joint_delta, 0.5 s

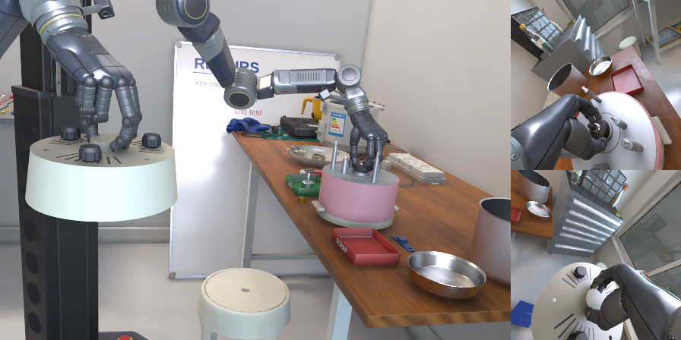R joints 69 42 -54 127 46 -103 12, 409 -267 306, 0 0 -100, 99 15 0, 32, tips 16 24 124, 24 70 125, 6 71 125, -10 43 56, -22 42 51. L joints 77 49 -55 67 68 -75 -54, 479 492 150, 0 0 -100, -91 41 0, 31, tips 15 -23 124, 24 -69 125, 6 -70 125, -10 -40 61, -21 -40 55. Torso joints 638. Base. Camera 927 -674 460, -53 80 -28, 81 58 9

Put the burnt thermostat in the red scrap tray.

R499501501500501499501485t503527491i498487497m500486495r500500500l501499501 L504552513547523445560485t501488497i499506500m500506499r500499496l500500498 B500500500
